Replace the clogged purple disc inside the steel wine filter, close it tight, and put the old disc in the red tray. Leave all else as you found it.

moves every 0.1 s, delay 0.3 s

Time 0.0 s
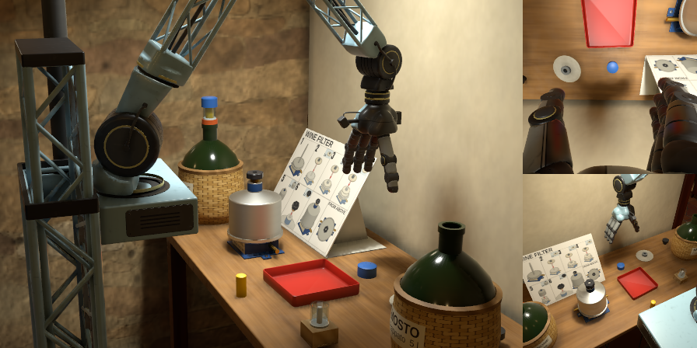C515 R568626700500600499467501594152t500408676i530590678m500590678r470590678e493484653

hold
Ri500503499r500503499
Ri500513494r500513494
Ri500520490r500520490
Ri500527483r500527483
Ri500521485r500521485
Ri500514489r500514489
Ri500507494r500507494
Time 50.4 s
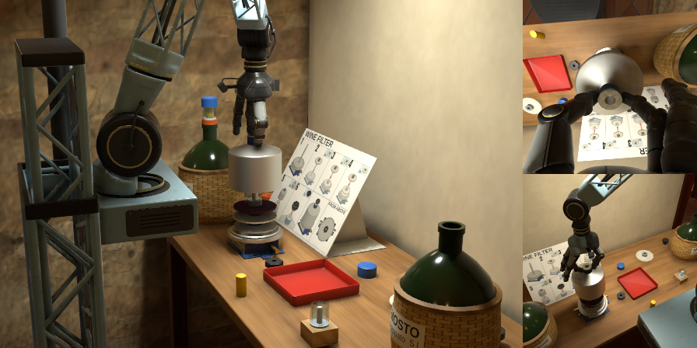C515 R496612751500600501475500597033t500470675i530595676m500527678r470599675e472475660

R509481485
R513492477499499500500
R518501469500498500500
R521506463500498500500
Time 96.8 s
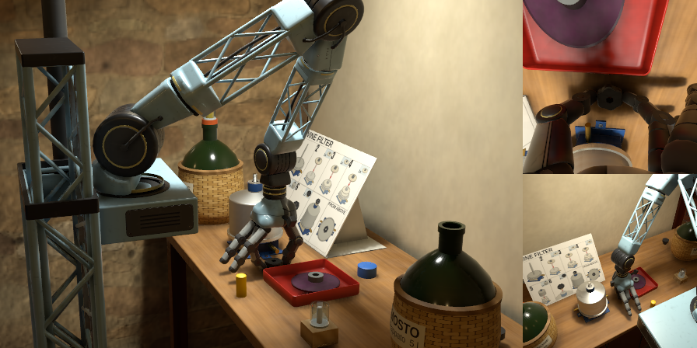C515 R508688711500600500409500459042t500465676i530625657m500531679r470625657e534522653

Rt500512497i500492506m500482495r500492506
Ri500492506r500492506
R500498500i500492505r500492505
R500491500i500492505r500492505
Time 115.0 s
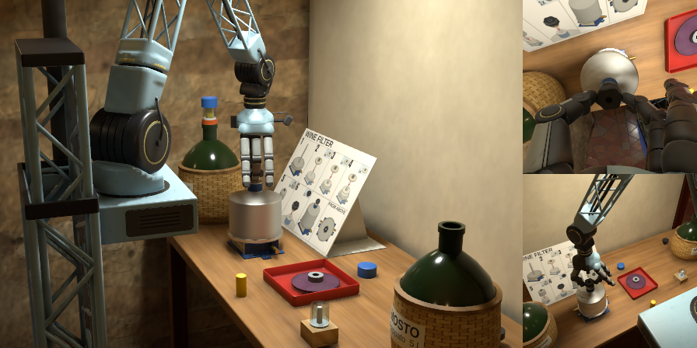C515 R496638751500600500499500400040t500466676i530599675m500529678r470602674e455478692

R500501499499513500500
Rt500499500m500501500
Rm500501500r500499501
Rt500496500i500505497m500506500r500504498
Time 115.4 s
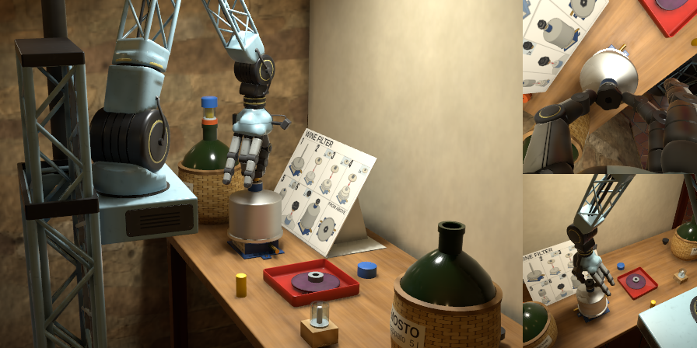C515 R496638750500600500453500412043t500464676i530599675m500531678r470602674e450478695

Rt500494500i500514491m500507500r500512492
Ri500515490r500513491
Rt500498500i500515489r500508494
R500500500500495500500i500513490r500510492
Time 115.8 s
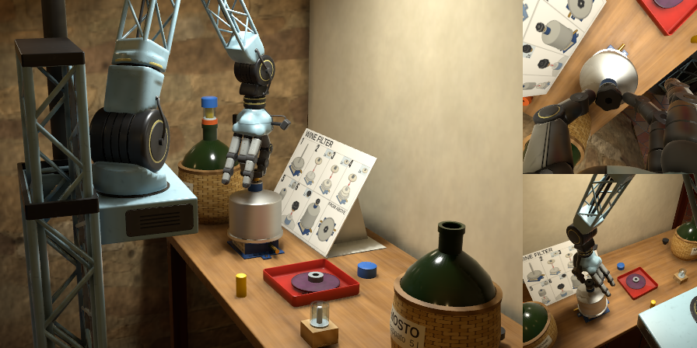C515 R496638750500600500452500412049t500462676i530602674m500534678r470604673e449478696

R500500500500484500500t500501500i500510492r500507494
R500499500501472500500r500508493
R500499500501461500500
R500500500500454500500r500504497
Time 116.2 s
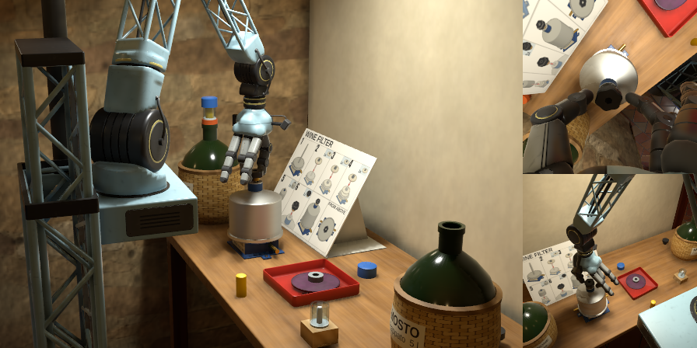C515 R496638750500600499457499410056t500459676i530620661m500538678r470618663e449478695

R500500500500452500500i500501499
R500500500500452500500
R500499500500453500500
R500500501500453500500
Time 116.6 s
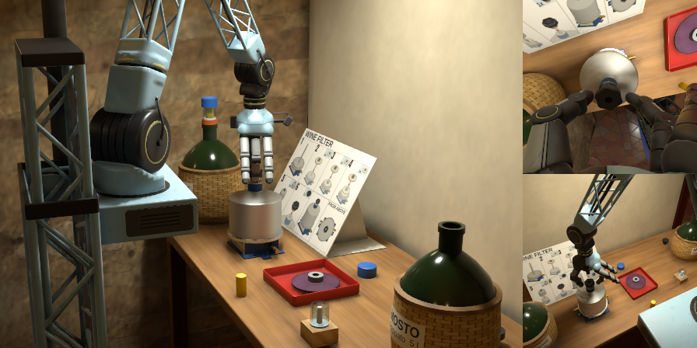C515 R496638750500600500515500401055t500459676i530624657m500538678r470625657e453478693

R500500500501452500500r500502498
R501500500501452500500
R501499500500453500500
R500500500500453500500
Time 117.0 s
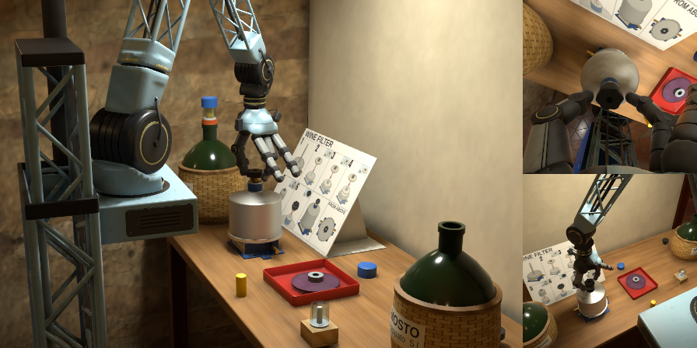C515 R496638751500600499576500435055t500459676i530624657m500538678r470623659e458478690

R500500500500452500500
R500500499500452500500
R500500500500453500500
R500500500500453500500
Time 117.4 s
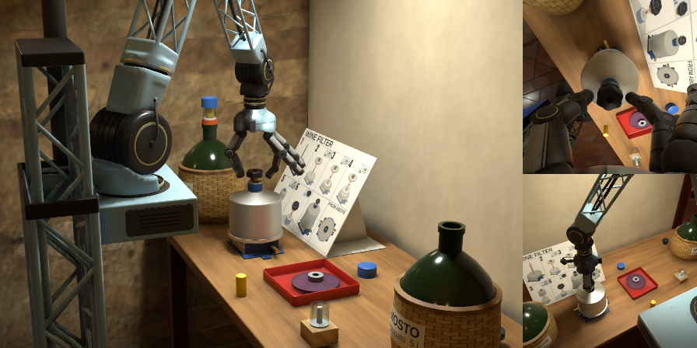C515 R496638751500600500600500500055t500459676i530624657m500538678r470623659e463478687

R501500500501452500500
R501500500501452500500
R501500500500453500500
R501499500500453500500
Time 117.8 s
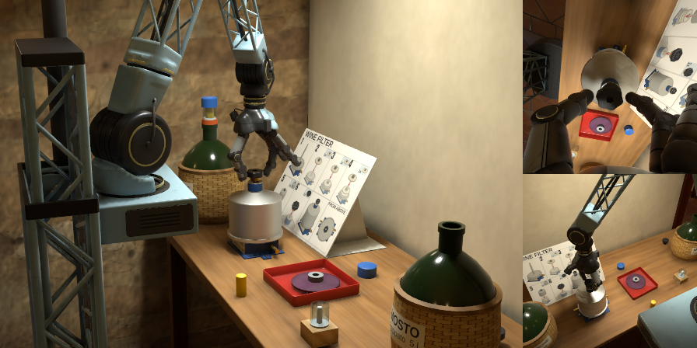C515 R496638751501600500576500565055t500459676i530624657m500538678r470623659e468479684

R501499500500452500500
R500500499500451500500
R500500500500450500500
R500500500500450500500e522507488
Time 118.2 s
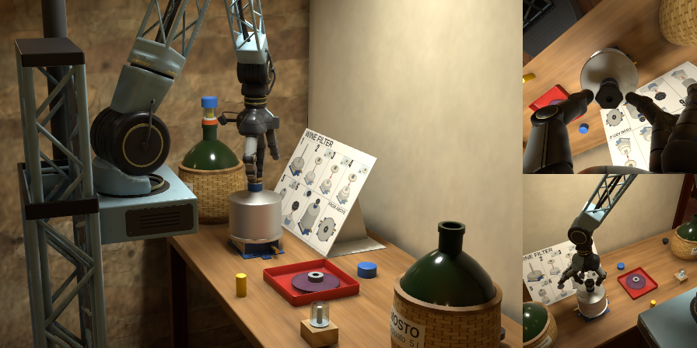C515 R496638751500600500515500599055t500459676i530624657m500538678r470623659e474480680

R500500500500450500500
R500500500500450500500
R500500500501451500500
R500500499501451500500
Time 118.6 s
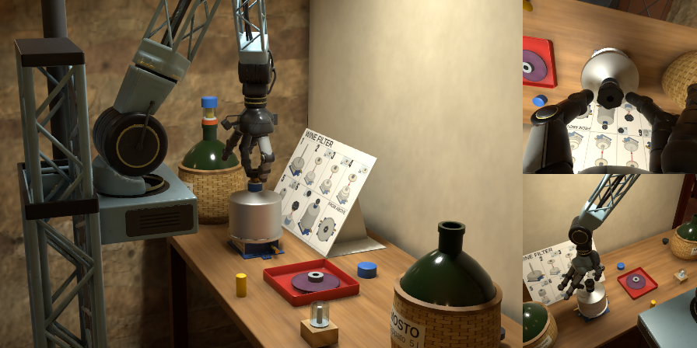C515 R496638751500600500444500583055t500459676i530624657m500538678r470623659e482482676

R500500499500450500500
R500500500500450500500
R500500501501451500500
R500500500501451500500
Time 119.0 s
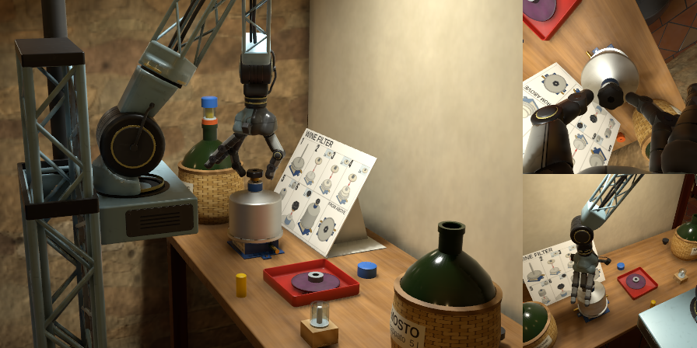C515 R496638751500600500403500523055t500459676i530624657m500538678r470623659e491485671

R500500499500450499500
R500500500500450499500
R499500500500450500500
R500500499501451500500
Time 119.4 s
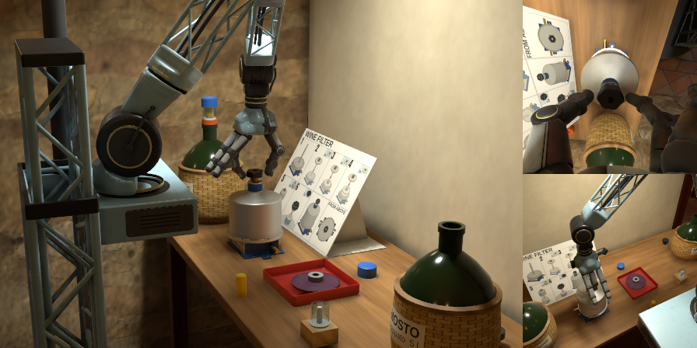C515 R496638751500600500413500451055t500459676i530625657m500538678r470623659e502491665

R500501499501452500500
R499500500500456500500t500503500m500497500r500502498
R500500501500464500500t500505500m500495500
R500500500500474500500t500505500
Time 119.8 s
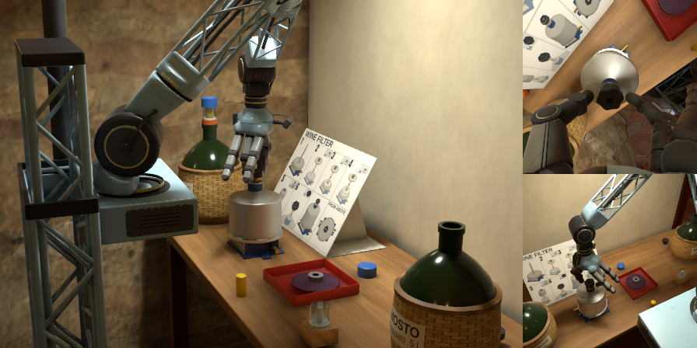C515 R496638751500600500469500405055t500459676i530625657m500538678r470623659e513499660

R500500499500487500500t500505500m500495500
Rt500506500m500495500
Rt500502500m500495500
Rm500499500
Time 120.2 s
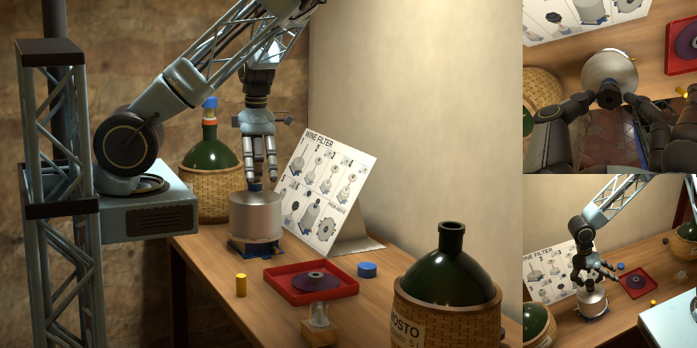C515 R496638751500600500516500401047t500464676i530625657m500534678r470622660e522507656

R500500499500505500500t500505498i500497503m500493498r500501499
R500500500500515500500t500509497i500494505m500488496r500497502e494494502
R500500500500527500500t500511497i500493506m500486496r500493505
R500500500500538500500i500492506r500492506
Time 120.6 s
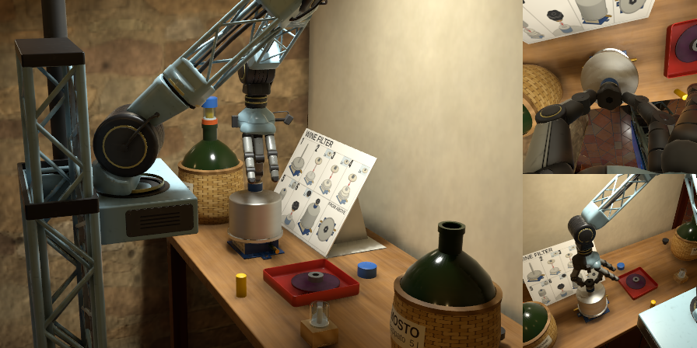C515 R496638751500600500516500401043t500465676i530624657m500532678r470622660e522508656

R500500500500545500500i500492506m500486497r500495503
R500500500500548500500i500492506m500486496r500499501
R500500500500549500500i500492505r500501499
R500500500499549500500i500492505m500485496r500502499e475482512
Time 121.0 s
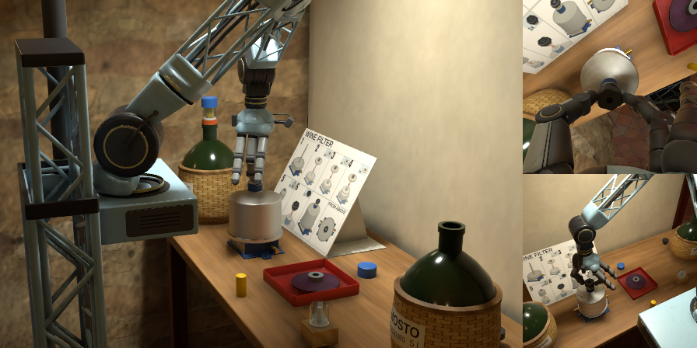C515 R496638751500600500472500404040t500467676i530616664m500530678r470609669e517503658

R501500500499550500500i500492505
R501500501500550500500i500492505
R500500500500550500500i500492504
R501500500500550501500
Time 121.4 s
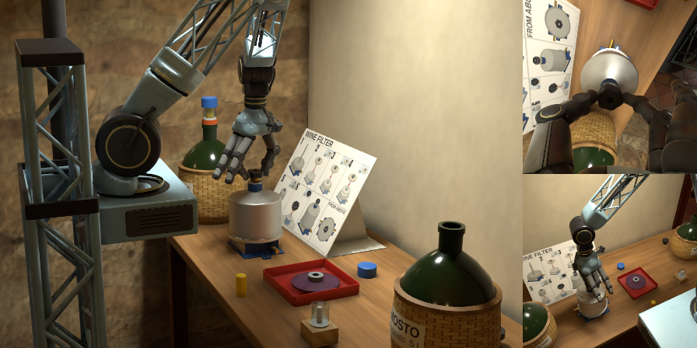C515 R496638751500600500415500447040t500467675i530606670m500531678r470606672e506494663

R501500501500551501500i500495502
R501500501500551500500
R501500501499550500500
R501500501499550500500
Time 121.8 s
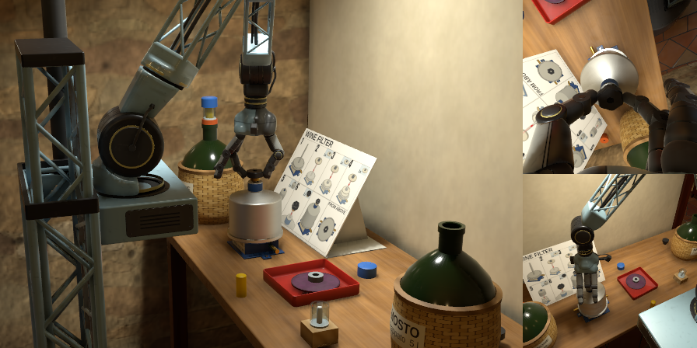C515 R496638751500600500402500518040t500468675i530598675m500531678r470607671e495487669

R502500501500550500500
R501501501500550500500
R501501500500550500500
R501501500500551500500e486496509
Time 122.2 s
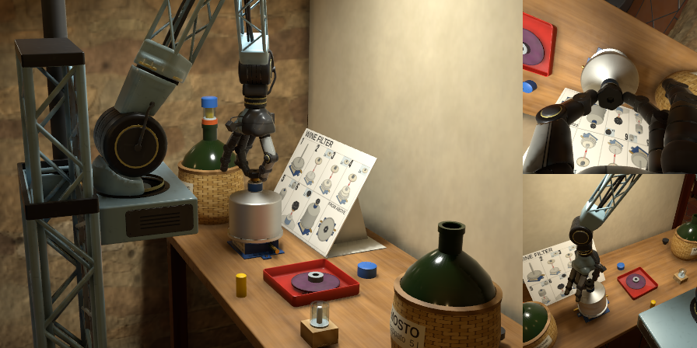C515 R496638751500600500441500580040t500468675i530596676m500531678r470607671e484483674

R501500500500550500500
R501501500500549501500
R501501500499548501500
R501501499499548500500
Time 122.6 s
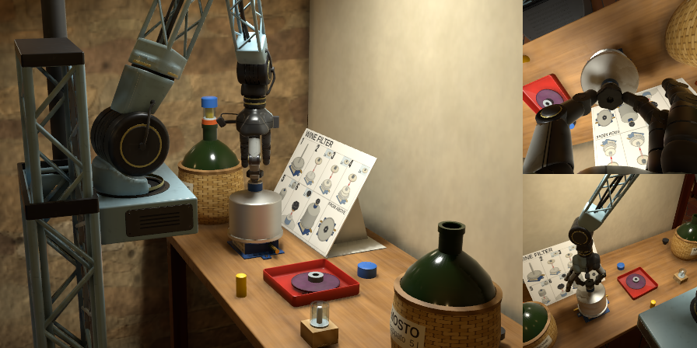C515 R496638751500600500511500599040t500468675i530596676m500531678r470607671e477480679

R500501499500548500500
R500501499500548500500
R500501499500548500500
R500501499499548500500
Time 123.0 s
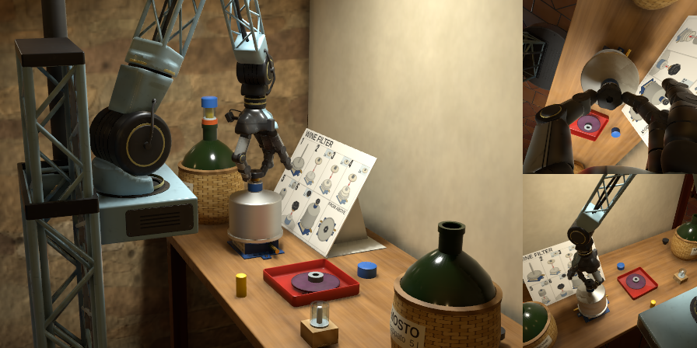C515 R496638751500600500574500567040t500467675i530596676m500530678r470607671e471479683

R500501499499548500500
R500501499500548500500
R500501498500548500500
R500501499500548500500
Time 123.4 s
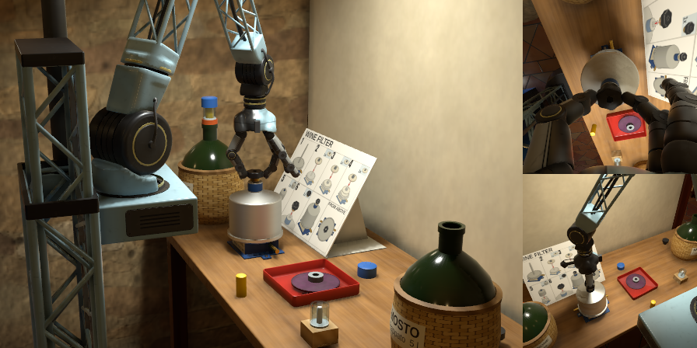C515 R496638751500600500600500503040t500467675i530596676m500530678r470607671e464478686

R500501499500548500500
R499501499500548500500
R499501499500548501500
R499501499500548501500
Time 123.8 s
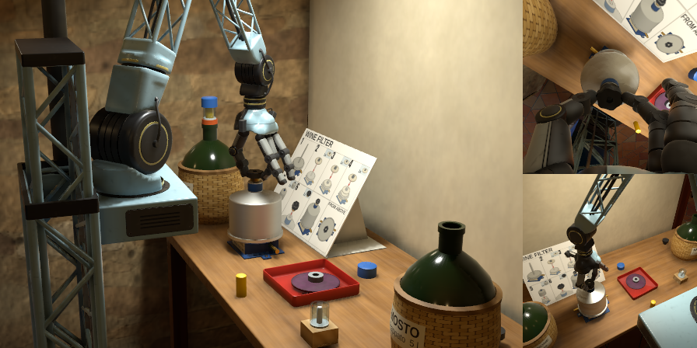C515 R496638751500600500577500436040t500467675i530596676m500530677r470607671e459478689

R499501499499548500500e491501506
R499501499499548500500
R500501498500546500500t500507499m500490498r500501499
R500501498500539500500t500502500m500497500r500501500e486501509
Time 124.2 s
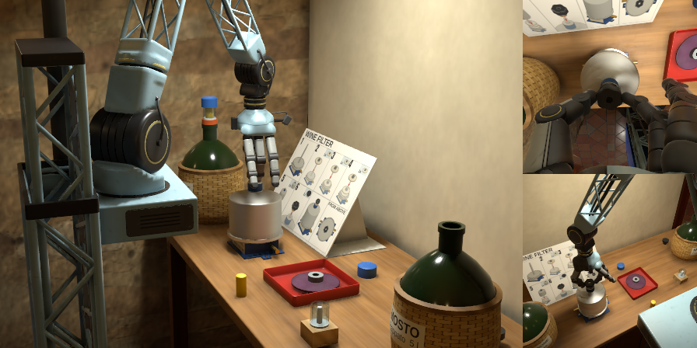C515 R496638751500600501516501401040t500467676i530596676m500530677r470607671e454478693

R500501499500529500500t500500499m500501500e485502511
R500501499500516500500t500500499r500501499
R500501499t500500499m500501500
Rt500499500m500501500
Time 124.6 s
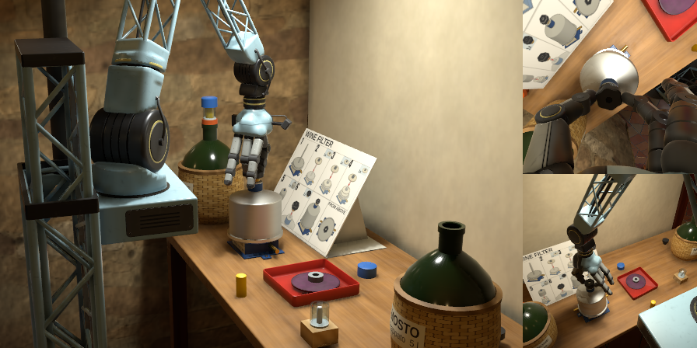C515 R495638750500600500456500410041t500465676i530596676m500530678r470606672e449478695

Rt500497500m500504500
Rt500495500i500511494m500506500r500507496
Rt500495500i500519489r500512491
Rt500498500i500520488r500513490
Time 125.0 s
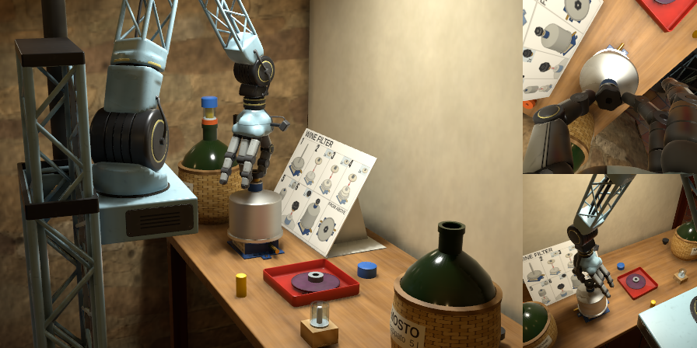C515 R496638750500600500448500415045t500464675i530596676m500532678r470606671e447479697

R500500500500497500500i500517488m500502500r500511491
R500500500500488500500i500511492r500507494
R500500500500476500500i500507494r500505496
R500500500500463500500
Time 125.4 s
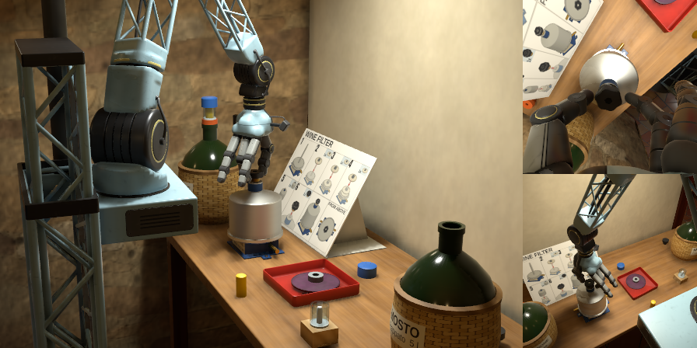C515 R495638750500600500448500414054t500460675i530615665m500537678r470618662e447479697

R500500500500455500500i500501499
R500500500500452500500i500503497
R500499500500452500500i500503497
R500499500500453500500i500505496
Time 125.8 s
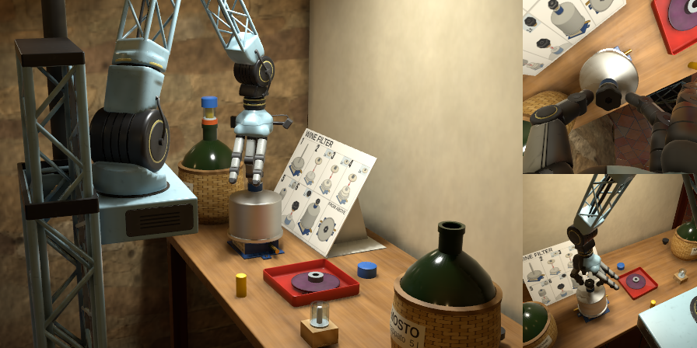C515 R496638750500600500487500401055t500460675i530620661m500538678r470625657e449478696

R500500500500453500500
R500500501500453500500i500505496
R500500501500453500500i500504497
R500500500500453500500i500501498
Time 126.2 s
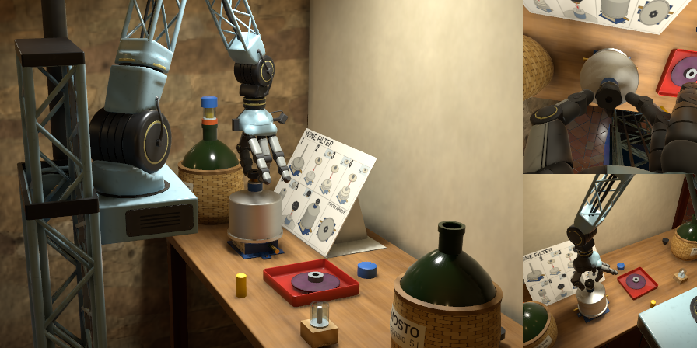C515 R496638750500600500555500417055t500460675i530621660m500538678r470625657e455478692

R500500499501453500500
R500499500501454500500i500501499
R501499500500454500500i500505496
R501500500500453500500i500505496
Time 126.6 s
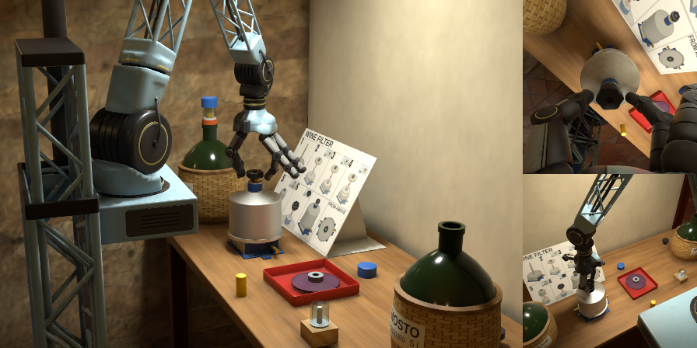C515 R496638751500600500596500472055t500460675i530623659m500538678r470625657e459478690

R501500500500452500500i500502498
R500500499500452500500
R500500500500452500500i500501499
R500500500500451500500
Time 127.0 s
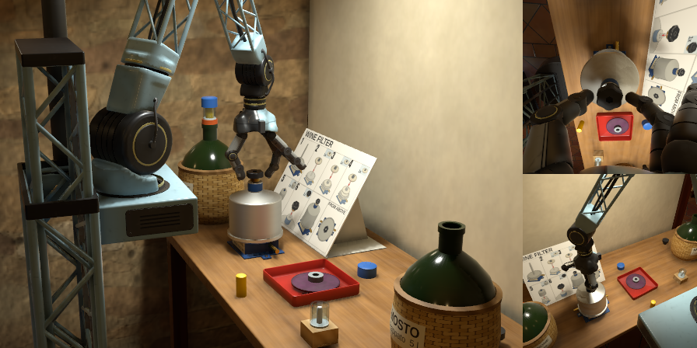C515 R496638751500600500591500540055t500460675i530625657m500538678r470625657e465478686

R501500500500451500500
R501500500500451500500
R501500500500451500500
R501500500500451500500
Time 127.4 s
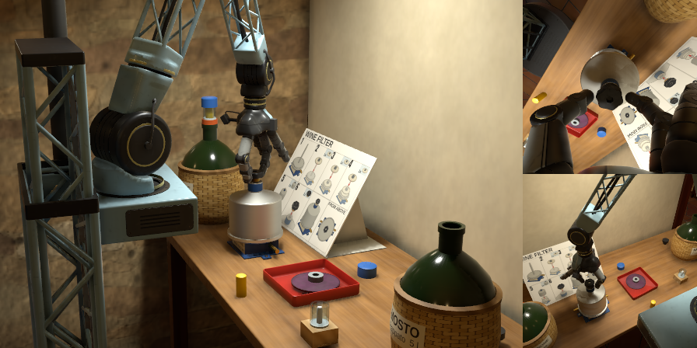C515 R496638751500600500541500591055t500460675i530623659m500538678r470625657e470479683

R500500500500451500500
R500499500501451500500
R500499500501451500500
R500500499500451500500
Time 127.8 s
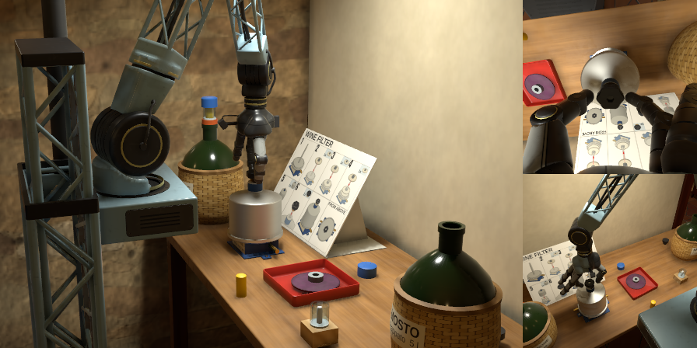C515 R496638751500600500470501595055t500460675i530623658m500538678r470625657e477481680

R500501500500450500500
R500500500500449500500
R500500499500449500500
R500500500501449500500
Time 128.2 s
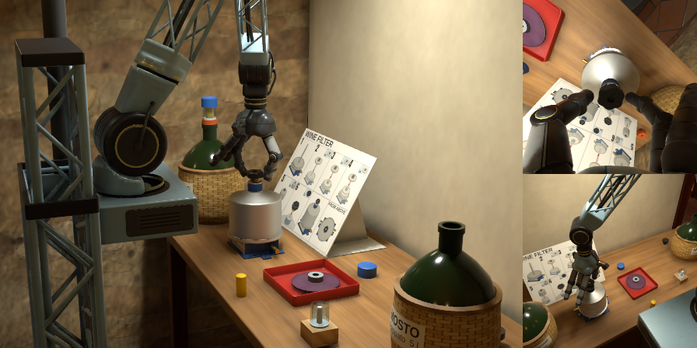C515 R496638751500600500414500551055t500460675i530623658m500538678r470625657e484483675

R500500500501449500500
R500500500500449500500
R500500500500449499500
R500500500501451500500i500501499m500499500
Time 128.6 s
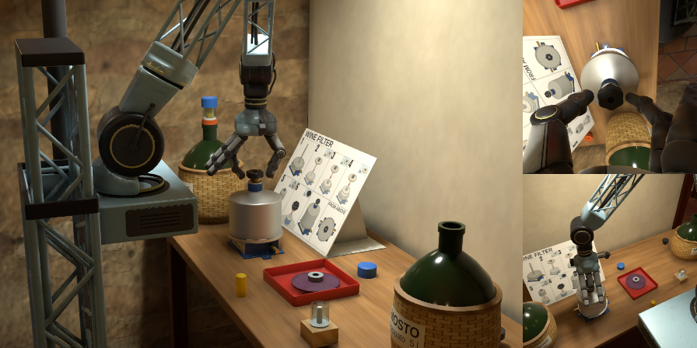C515 R496638751500600500403500477055t500460675i530623658m500538678r470625657e494487670

R499500499501459500500t500504500m500496500e525517487
R500500499500470500500
R500500500500483500500t500504500i500502498m500496500
Rt500504500m500496500
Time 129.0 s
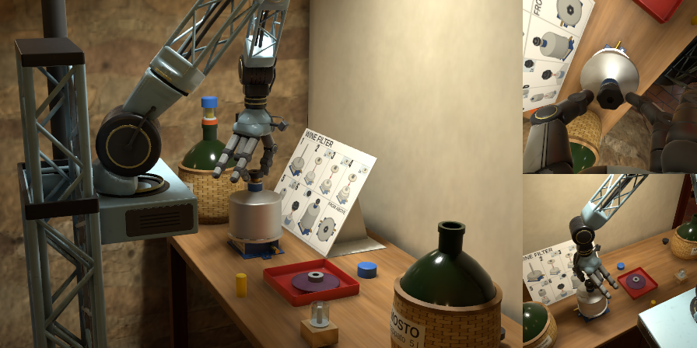C515 R496638751500600500444500417054t500460675i530623659m500538678r470625657e505493664

Rt500504500m500496500
Rt500504500m500496500
R500500500500501500500t500499500m500499500
R500500500500510500500t500507499i500501499m500487497r500498501
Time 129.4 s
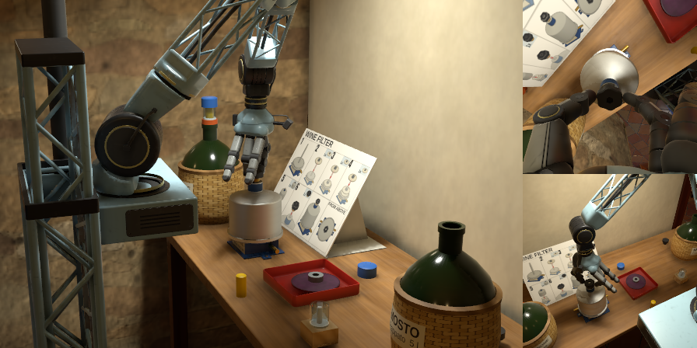C515 R496638751500600500463500407045t500464675i530622659m500533678r470625657e511497661

R500500500500522500500t500516495i500498502m500474491r500495504
R500500501500535500500t500524492i500494505m500465486r500493506
R500500501500544500500i500492506r500492506
R500500501500549500500t500523493i500492506m500464486r500492506
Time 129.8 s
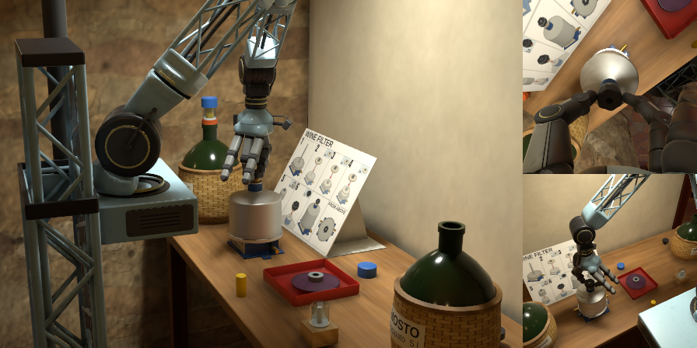C515 R496638751500600500454500411041t500466675i530621660m500531678r470623659e510497662

R500500501499551500500i500494504r500492506
R501500501499552500500i500498501r500492505
R501500501500552500500r500492505
R501500501500552500500i500503498r500492505
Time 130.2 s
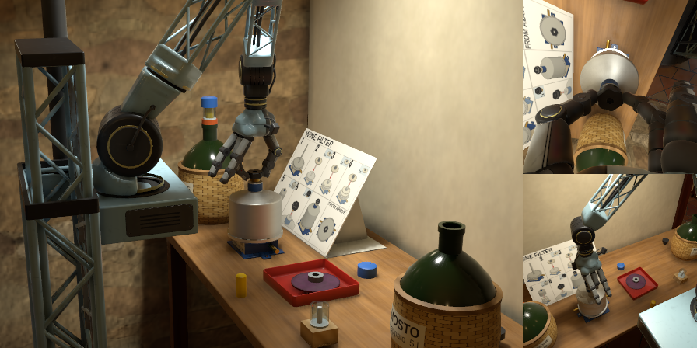C515 R496638750500600500409500458039t500468675i530609669m500530677r470614666e500490666

R501500502500551500500r500492505
R501500502500550500500
R501500502500550500500
R502500502500550500500
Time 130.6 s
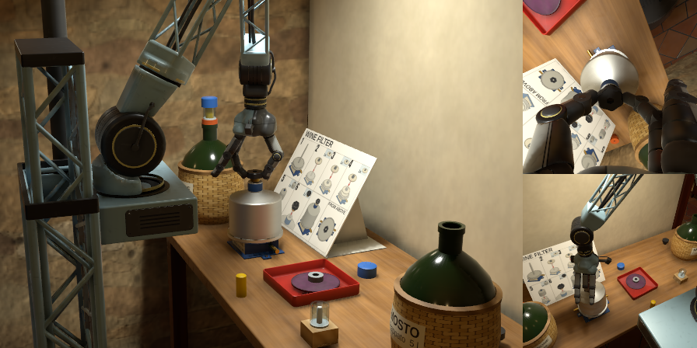C515 R496638750500600500405500532038t500469675i530604673m500531678r470604672e489485672

R502500502500549500500
R502500501500549500500
R503500501500550500500
R502501501500550500500
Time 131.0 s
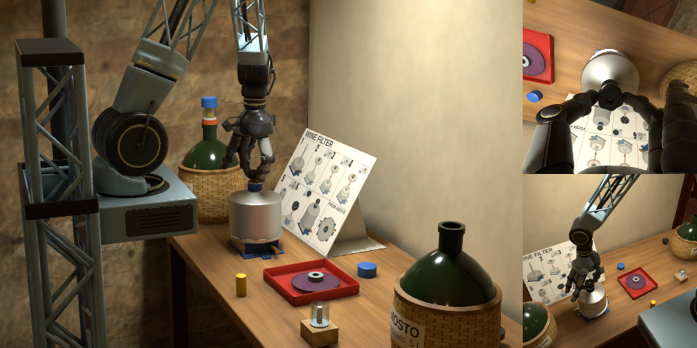C515 R496638750500600500452500588039t500469675i530605672m500530678r470599675e480481677

R502501500500550500500e488498508
R502501500500550500500
R502501499500550500500
R502501499500549500500
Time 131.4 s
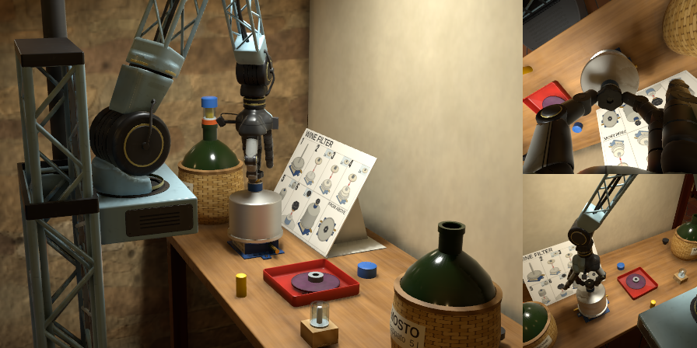C515 R495638751500600500523500597038t500468675i530606672m500530678r470599675e473480682

R502501499499549500500
R502501498499549500500
R501501498500548500500
R501501498500547500500
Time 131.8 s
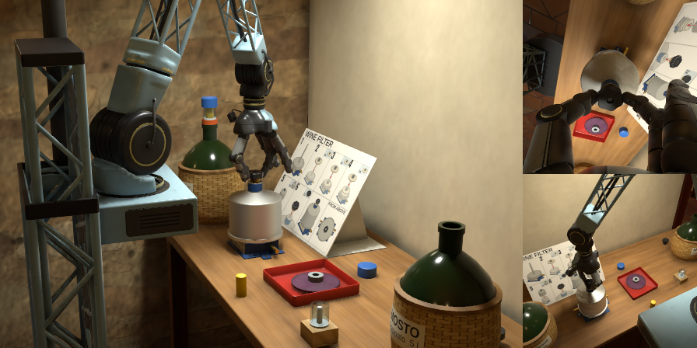C515 R495638751500600500582500557039t500468675i530606672m500530678r470599675e467479685

R500501498500547501500
R500501498500544500500
R500501497499539500500
R500501497499532500500
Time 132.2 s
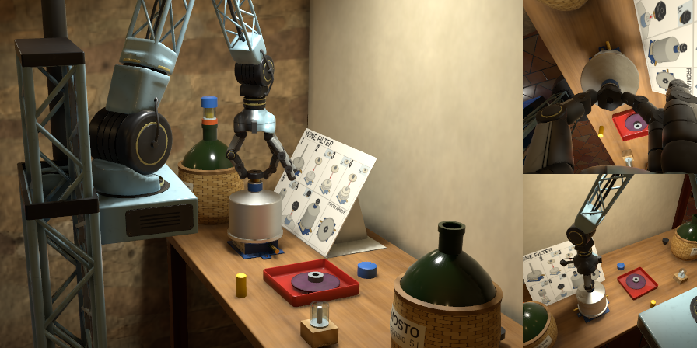C515 R496638751500600500600500490039t500468675i530606672m500530678r470599675e462478688

R499501498500525500500
R499501497500520500500
R499501498499519501500
R499501498499519501500
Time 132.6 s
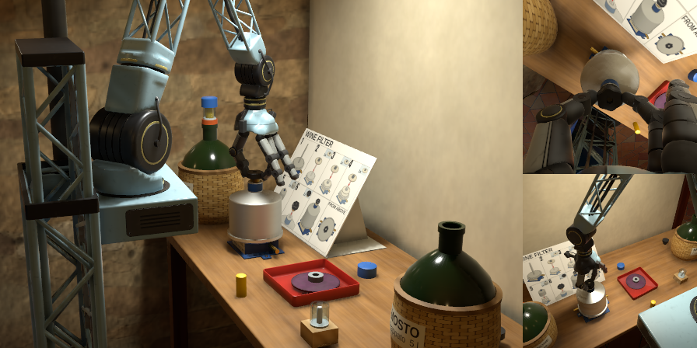C515 R496638751500600500580500441039t500468675i530606672m500530678r470599675e457478691

R499501498500519500500
R499501498500519500500
R499501498500518500500
R499501498500518501500
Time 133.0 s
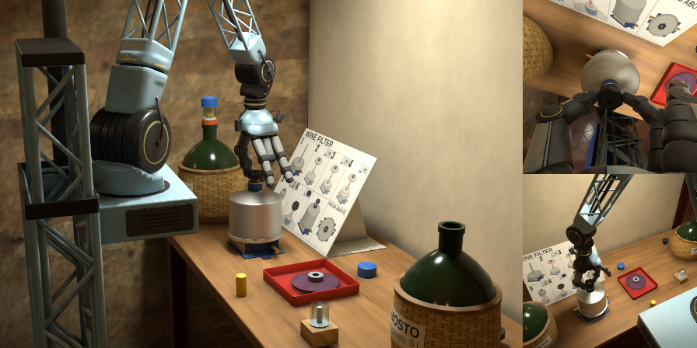C515 R496638751500600500560500420039t500468675i530606672m500530678r470599675e455478693

R498501498500519501500
R498501498499519500500
R498501498499519500500
R498501498500519501500
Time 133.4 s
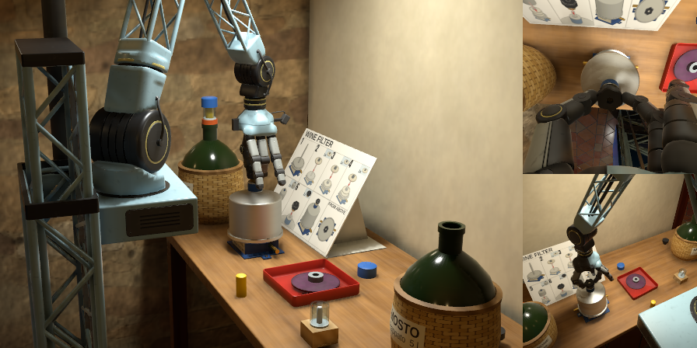C515 R496638751500600501536501407039t500468675i530606672m500530677r470599675e453478694

R498501498500519501500
R498501498500519500500
R498501498499519500500e497501502
R498501499500519500500
